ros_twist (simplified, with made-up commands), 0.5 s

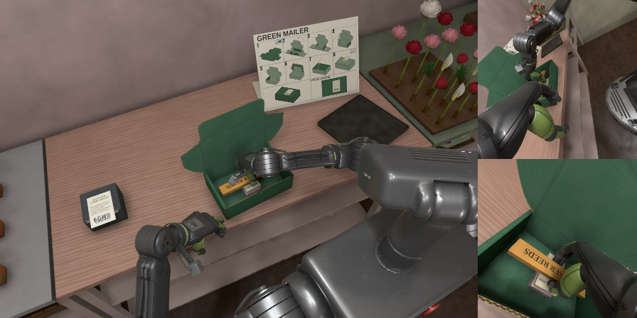R 509 34 870, 0 -2 -100, 100 0 0, 38, tips 15 20 124, 24 73 125, 7 73 125, -10 43 56, -22 42 51. L 324 250 959, 1 -8 -100, -34 94 -7, 50, tips 15 -14 124, 24 -79 125, 7 -79 125, -10 -41 66, -21 -39 59. Base. Camera -51 309 1806, 55 -24 -80, -47 -88 -6

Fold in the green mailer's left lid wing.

right_twist: {linear: {x: -0.004, y: -0.032, z: 0.098}, angular: {x: 0.02, y: -0.03, z: 0.08}}
right_gripper: {position: 0.049}
right_thumb: {thumb_x: 0.000, thumb_y: -0.010, thumb_z: 0.000}
right_index: {index_x: 0.000, index_y: 0.012, index_z: 0.000}
right_middle: {middle_x: 0.000, middle_y: 0.013, middle_z: 0.000}
right_ring: {ring_x: 0.000, ring_y: -0.004, ring_z: 0.012}
right_little: {little_x: 0.001, little_y: -0.002, little_z: 0.011}
left_twist: {linear: {x: 0.000, y: 0.001, z: 0.000}, angular: {x: 0.00, y: 0.00, z: 0.00}}
left_gripper: {position: 0.050}
left_thumb: {thumb_x: 0.000, thumb_y: 0.000, thumb_z: 0.000}
left_index: {index_x: 0.000, index_y: 0.000, index_z: 0.000}
left_middle: {middle_x: 0.000, middle_y: 0.000, middle_z: 0.000}
left_ring: {ring_x: 0.000, ring_y: 0.000, ring_z: 0.000}
left_little: {little_x: 0.000, little_y: 0.000, little_z: 0.000}
cmd_vel: {linear: {x: 0.000, y: 0.000}, angular: {z: 0.000}}
